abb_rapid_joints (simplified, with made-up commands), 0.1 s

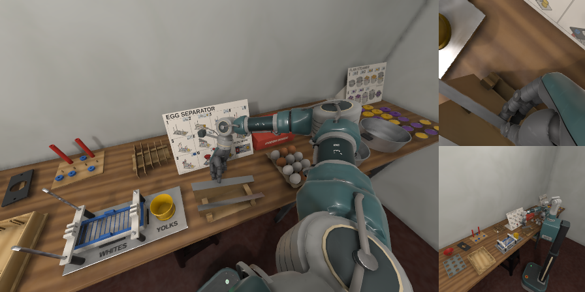R joints 91 68 -112 100 -65 72 -146, 385 -232 104, -76 39 -52, 60 12 -79, 0, tips 16 43 124, 25 53 125, 7 53 125, -10 42 57, -22 41 52. Torso joints 742. Base. Head -35 45. Camera 120 -52 626, 58 -40 -71, -57 -82 0
MoveAbsJ [91.4,68.3,-112.2,100.4,-64.9,72.0,-145.6], v10, fine, tool0;
g_MoveTo 0.0;
Set_thumb [15.6,42.9,123.6];
Set_index [25.4,52.9,124.9];
Set_middle [7.3,53.3,124.5];
Set_ring [-9.7,41.7,56.7];
Set_little [-21.7,41.0,51.7];
Set_torso [742.5];
Set_base [0.0,0.0,0.0];
Set_head [-35.0,45.1];

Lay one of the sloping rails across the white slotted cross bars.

MoveAbsJ [92.2,69.3,-111.8,101.9,-65.6,72.0,-144.8], v60, fine, tool0;
g_MoveTo 0.2;
Set_thumb [21.0,79.6,100.9];
Set_index [18.7,34.3,115.6];
Set_middle [4.2,35.5,113.5];
Set_ring [-10.8,42.7,55.7];
Set_little [-21.7,42.0,50.7];
Set_base [0.0,0.1,0.0];
